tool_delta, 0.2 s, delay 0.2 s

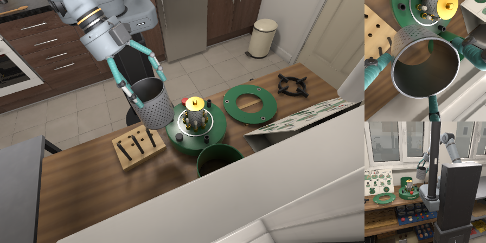R -140 371 373, 38 90 -22, 82 -22 53, 115. Base. Camera 687, -7 82 57, 100 9 0

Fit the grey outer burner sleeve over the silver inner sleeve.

R500500499500500500493 B500605500
